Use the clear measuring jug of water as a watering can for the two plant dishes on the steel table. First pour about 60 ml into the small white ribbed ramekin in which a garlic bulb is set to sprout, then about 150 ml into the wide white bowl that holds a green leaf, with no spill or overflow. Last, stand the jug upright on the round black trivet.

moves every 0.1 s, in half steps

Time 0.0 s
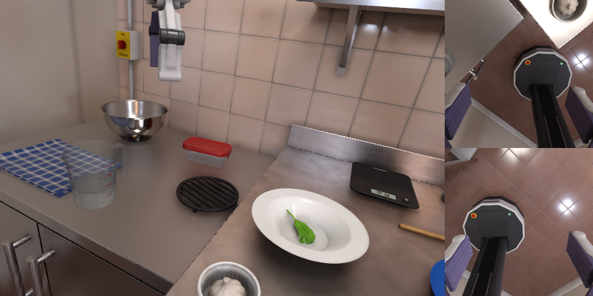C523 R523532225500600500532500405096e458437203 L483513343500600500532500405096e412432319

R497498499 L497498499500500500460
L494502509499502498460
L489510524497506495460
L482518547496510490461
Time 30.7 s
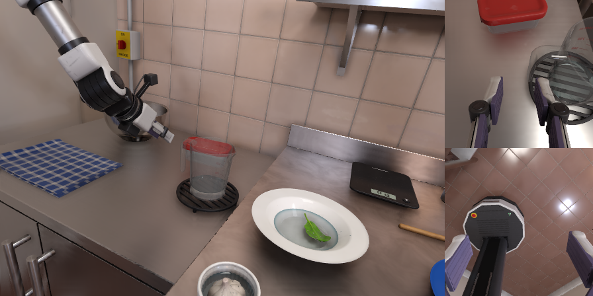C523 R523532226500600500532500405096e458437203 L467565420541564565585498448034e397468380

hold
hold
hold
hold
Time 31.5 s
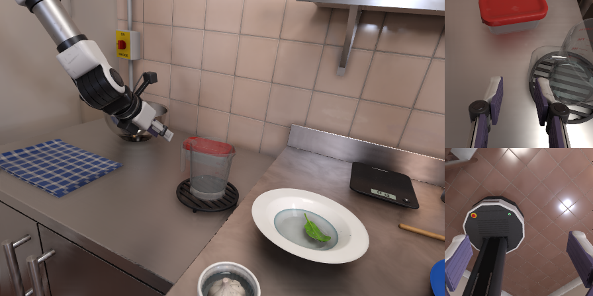C523 R523532226500600500532500405096e458437203 L467564419541564565586498448034e396467380

hold
hold
L503492493503506501500
L512484485507512503500
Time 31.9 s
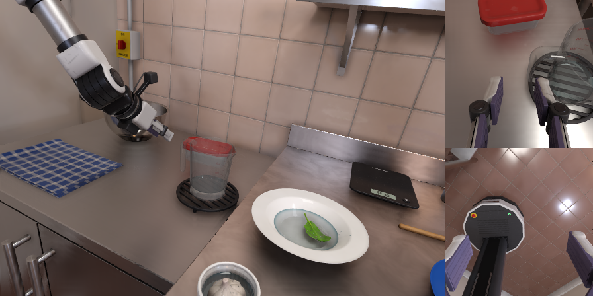C523 R523532226500600500532500405096e458437203 L468564419542564565585499447034e396467380

L524478478512518504500
L534472471516524507500
L539474468517530508500
L541476467517532508500
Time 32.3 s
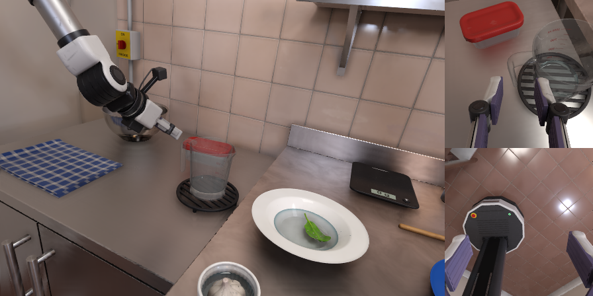C523 R523532226500600500532500405096e458437203 L475559414550559563574509433034e400464376

L544482468519532507500
L545486469520530509500
L546490468520530509500
L546492468517532508500
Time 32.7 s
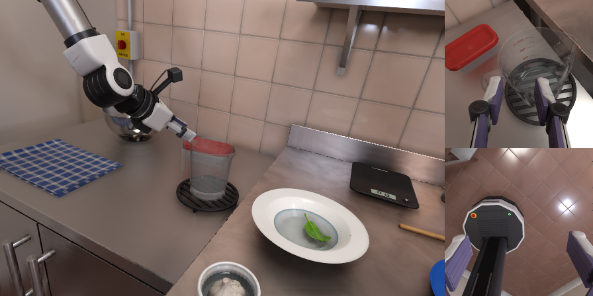C523 R523532226500600500532500405096e458437203 L485557408559555559556524421034e408462370

L548494467517532508500
L546498468520530509500
L546500468520530509500
L547502470519532507500
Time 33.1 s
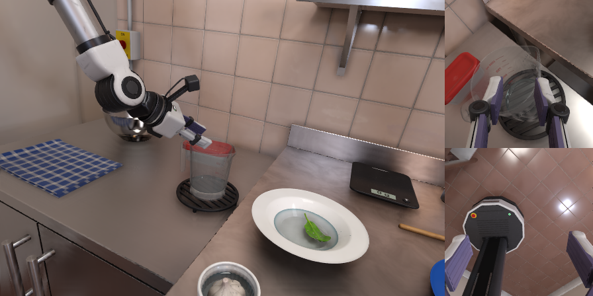C523 R523532226500600500532500405096e458436203 L496557401568552552535539415034e416462365

L546502471519532507500
L545506469520530509500
L545506469520530509500
L545508469520530509500
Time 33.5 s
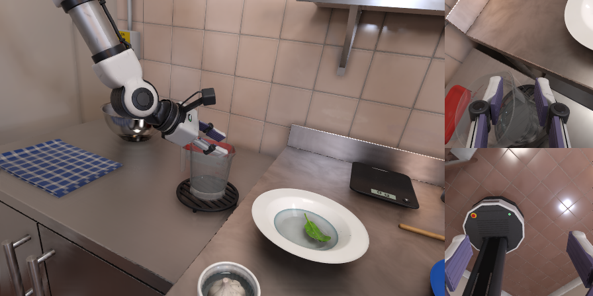C523 R523532226500600500532500405096e458436203 L506558395575550543512553416034e423465361

L545508467520530509500
L545510467520530509500
L544510468520530509500
L544510465520530509500
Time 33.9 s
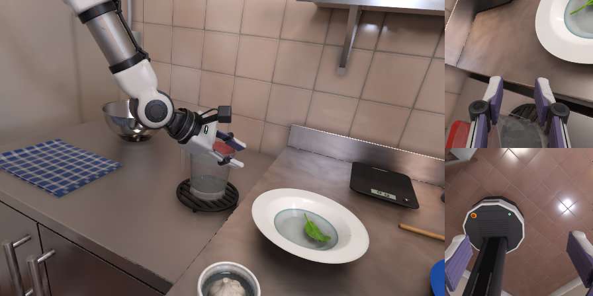C523 R523532226500600500532500405096e458436203 L517561389580550533490565425034e430469356

L543512463520530509500
L543512463521530508500
L542512462523528509500
L541510460521528511500
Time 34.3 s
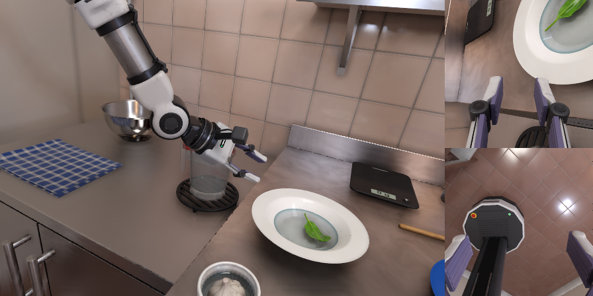C523 R523532226500600500532500405096e458436203 L527564381582552523470575441034e437473351

L540510458521528511500
L537510458521528508500
L536512456521528508500
L538510455523528509500
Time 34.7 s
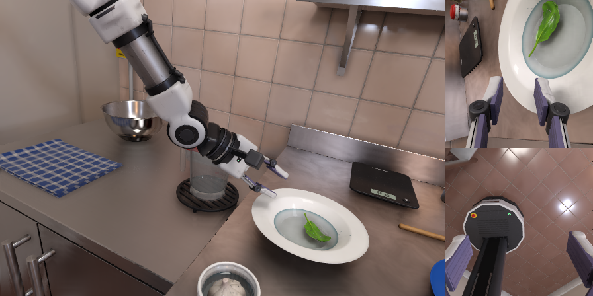C523 R523532226500600500532500405096e458436203 L536567372582555514453580461034e443477345

L537512453523528509500
L537516453524526508500
L537524453523524507500
L535526459518520505500
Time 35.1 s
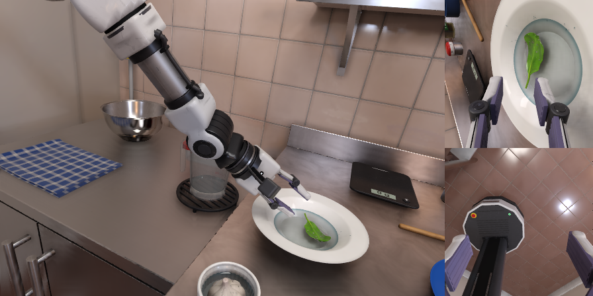C523 R523532225500600500532500405096e458436203 L545572362580559508442581486034e449483338

L527526471512512504500
L515524483508506502500
L506514491
L502506496
